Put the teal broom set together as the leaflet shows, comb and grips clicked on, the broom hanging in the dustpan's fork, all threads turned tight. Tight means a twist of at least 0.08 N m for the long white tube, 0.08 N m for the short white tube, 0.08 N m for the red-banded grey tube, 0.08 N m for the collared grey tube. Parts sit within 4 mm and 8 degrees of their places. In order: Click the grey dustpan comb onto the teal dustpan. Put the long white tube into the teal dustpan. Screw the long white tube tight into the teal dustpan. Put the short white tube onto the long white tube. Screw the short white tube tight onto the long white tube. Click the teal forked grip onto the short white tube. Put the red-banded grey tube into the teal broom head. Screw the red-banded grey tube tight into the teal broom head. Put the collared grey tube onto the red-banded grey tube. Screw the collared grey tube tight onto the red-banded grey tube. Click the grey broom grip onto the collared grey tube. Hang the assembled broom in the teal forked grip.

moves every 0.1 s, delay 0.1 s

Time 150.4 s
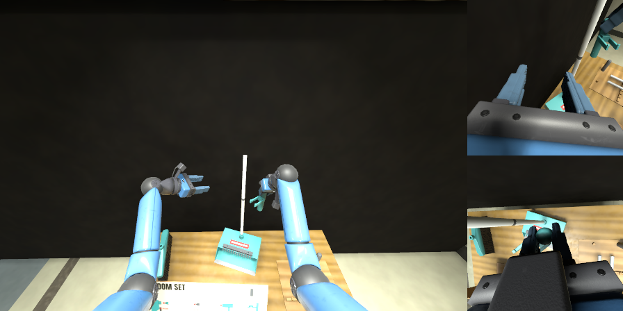C534 R533653400480586546598514517023e549637301 L466642404572543554553517417057e436640296 E500534

hold
B500499499
B497492492
B491481480
B487472470
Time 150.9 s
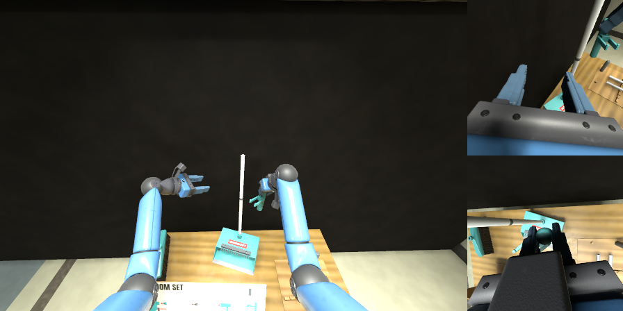C535 R534653399480587546598513517023e552637299 L467643403572543554553517417057e439640295 E500534

B486469466
B487473471
B492484483
hold
hold
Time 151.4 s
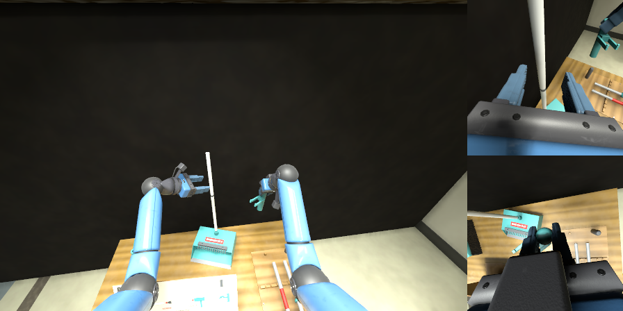C534 R532653400478586547597515517023e545637302 L465641404571544554552518417057e432640298 E500534

hold
hold
hold
L507497498500500501500
hold
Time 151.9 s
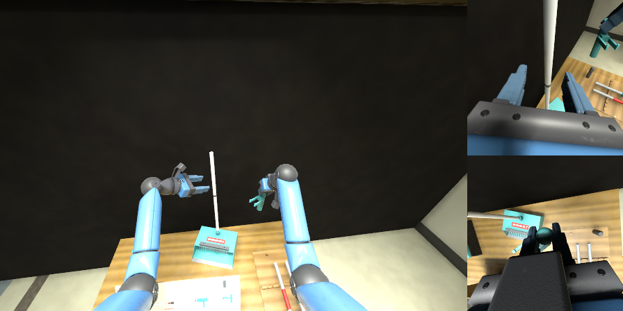C534 R533653400479586546598514517023e548637301 L466642404572544554552518417057e435640297 E500534

hold
hold
hold
R495489502501497501500 L500489501499504499500
R489477504501493501500 L500476502498508498500
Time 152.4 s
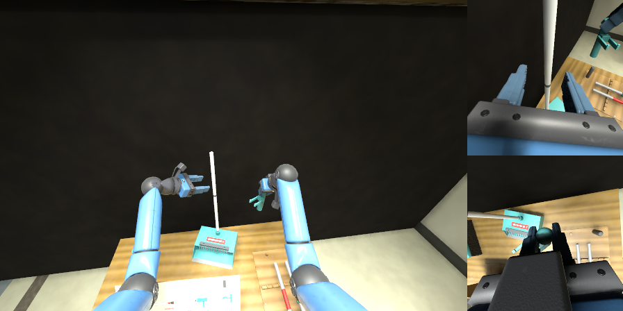C534 R532651400478586546597514519023e550636301 L467641404573543552551516415057e436639298 E500534

R482465508502489501500 L496463504496512496500
R475456511503486500500 L492456505494515494500
R470447512504483500500 L490452505494516494500
R468443512505482501500 L492453504494515494500
R468441511506482502500 L494461502495512495500
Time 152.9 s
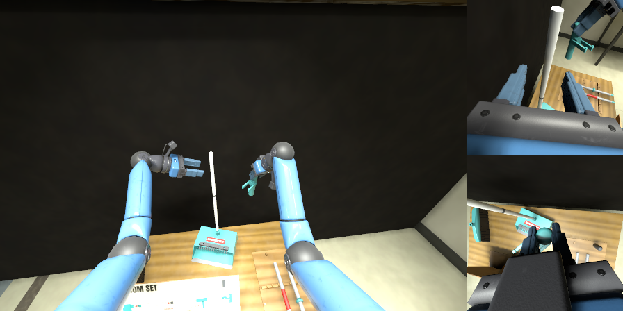C534 R519626406465583544588513546023e546622314 L463617407588539527527503404057e428617316 E500534

R469441510506482502500 L497472500497508497500
R470440510507483501500 L499486499499504499500
R470440509507483501500 L499496499
R469441508507485503500 L499500500
R467443507505487505500
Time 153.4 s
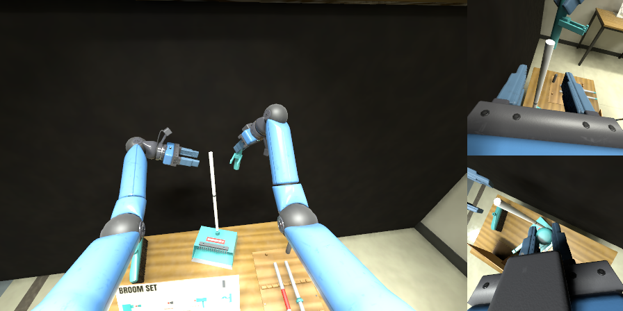C534 R503596411451577540570508571023e541602324 L462610407591537518520500402057e426608321 E500534

R465449504500492508500
R465456501496497511500
R470468499493500512500
R476479498492502510500
R487490498495502506500
